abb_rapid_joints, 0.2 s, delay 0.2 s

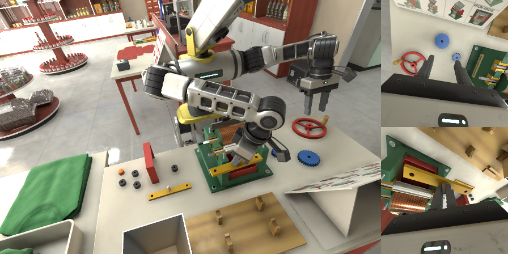R joints 113 -2 -116 61 -54 99 10, 457 -20 204, -23 -24 -94, 71 -70 0, 9. L joints 129 83 -108 128 -82 96 48, 344 327 232, 20 1 -98, 4 -100 0, 50. Torso joints 381. Base. Camera 809 -192 661, -77 10 -63, 21 97 -11
T_ROB_R: MoveAbsJ [112.9,-2.0,-116.0,61.1,-53.6,99.1,9.6], vmax, fine, tool0;
T_ROB_R: g_MoveTo 9.5;
T_ROB_L: MoveAbsJ [128.8,83.1,-107.6,128.5,-82.0,95.6,47.5], vmax, fine, tool0;
T_ROB_L: g_MoveTo 50.1;
Set_torso [380.5];
Set_base [0.0,0.0,0.0];

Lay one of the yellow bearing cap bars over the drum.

T_ROB_R: MoveAbsJ [119.0,0.5,-112.6,69.7,-55.0,101.5,0.4], vmax, fine, tool0;
T_ROB_R: g_MoveTo 0.0;
T_ROB_L: MoveAbsJ [129.0,83.0,-107.4,128.5,-81.9,95.8,47.6], vmax, fine, tool0;
Set_torso [379.7];
Set_base [-0.2,0.0,0.0];
